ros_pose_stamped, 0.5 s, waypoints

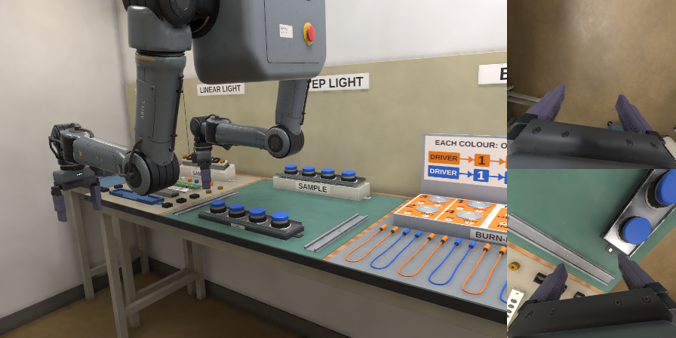R 463 -278 102, -1 1 -100, -64 76 1, 94. L 500 199 132, 0 0 -100, 0 100 0, 94. Base. Camera -520 766 450, 58 -79 -21, -81 -58 -6
right_pose: {position: {x: 0.4626, y: -0.2780, z: 0.1025}, orientation: {x: 0.343, y: -0.939, z: -0.006, w: 0.002}}
right_gripper: {position: 0.0937}
left_pose: {position: {x: 0.5002, y: 0.1994, z: 0.1324}, orientation: {x: 0.000, y: 1.000, z: 0.000, w: 0.001}}
left_gripper: {position: 0.0940}
base: {forward: 0.0000, left: 0.0000, turn_left: 0.000}

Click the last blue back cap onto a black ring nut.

right_pose: {position: {x: 0.4998, y: -0.2994, z: 0.1025}, orientation: {x: 0.339, y: -0.941, z: 0.003, w: 0.001}}
left_pose: {position: {x: 0.4997, y: 0.2001, z: 0.1319}, orientation: {x: 0.000, y: 1.000, z: 0.000, w: 0.000}}
base: {forward: 0.0006, left: -0.0003, turn_left: 0.000}
